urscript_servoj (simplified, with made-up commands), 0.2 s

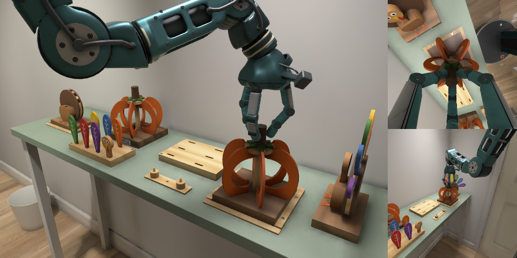R joints 20 17 91 -20 -73 -150, 493 -184 164, -1 0 -100, -65 76 1, 26, tips 0 -20 153, 17 10 152, -21 12 152. Torso joints 830. Base. Camera 18 -446 381, 68 63 -37, 68 -73 -1
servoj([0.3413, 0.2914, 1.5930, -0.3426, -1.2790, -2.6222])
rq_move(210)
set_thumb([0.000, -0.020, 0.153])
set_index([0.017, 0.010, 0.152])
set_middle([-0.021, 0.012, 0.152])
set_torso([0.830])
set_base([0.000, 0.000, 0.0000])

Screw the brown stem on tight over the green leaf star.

servoj([0.3851, 0.2698, 1.6237, -0.1584, -1.2128, -2.9011])
rq_move(230)
set_thumb([0.000, -0.015, 0.150])
set_index([0.010, 0.006, 0.148])
set_middle([-0.012, 0.007, 0.148])
set_base([0.000, 0.000, 0.0005])
